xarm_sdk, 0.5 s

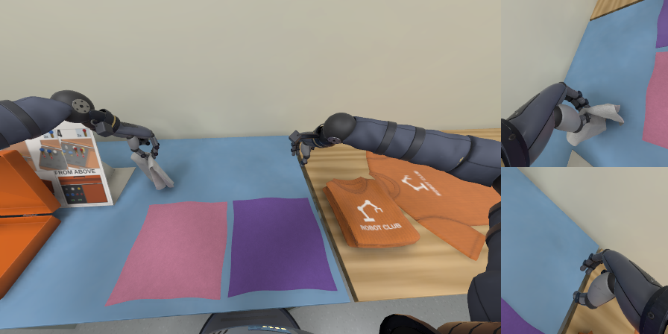R 573 -205 114, 2 1 -100, 99 14 2, 44, tips 15 17 124, 24 77 125, 6 77 125, -10 40 66, -22 39 59. L 578 325 142, -8 7 -99, -73 68 11, 0, tips 15 -43 122, 23 -57 124, 6 -56 124, -10 -43 56, -22 -42 51. Base. Head -3 46. Camera 131 -4 532, 70 -4 -72, -5 -100 0
right.set_servo_cartesian([573.2, -205.4, 113.7, 179.0, -0.2, 98.1])
right.set_gripper_position(392)
right.move_thumb(15.2, 17.3, 124.3)
right.move_index(23.6, 76.5, 125.3)
right.move_middle(6.1, 76.5, 125.2)
right.move_ring(-9.9, 40.3, 66.0)
right.move_little(-21.6, 39.3, 59.5)
left.set_servo_cartesian([578.0, 325.4, 142.5, 173.9, -0.3, -133.0])
left.set_gripper_position(0)
left.move_thumb(15.3, -42.6, 122.3)
left.move_index(23.0, -56.9, 124.1)
left.move_middle(5.8, -55.8, 123.9)
left.move_ring(-9.8, -43.0, 55.9)
left.move_little(-22.0, -41.8, 51.1)
base.move(0.0, 0.0, 0.0)
head.move(-2.9, 45.8)

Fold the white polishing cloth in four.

right.set_servo_cartesian([572.8, -205.4, 113.9, 179.0, -0.2, 98.1])
right.move_thumb(15.1, 18.0, 124.3)
right.move_index(23.6, 76.9, 125.3)
right.move_middle(6.1, 77.2, 125.3)
right.move_ring(-9.9, 40.3, 65.8)
right.move_little(-21.3, 38.9, 59.0)
left.set_servo_cartesian([635.3, 274.7, 112.6, 172.2, -0.3, -132.8])
left.move_thumb(16.1, -50.4, 119.2)
left.move_index(22.3, -52.6, 122.5)
left.move_middle(5.6, -52.1, 122.2)
left.move_ring(-9.9, -42.7, 56.6)
left.move_little(-21.6, -42.0, 51.4)
base.move(-0.1, 0.0, 0.0)
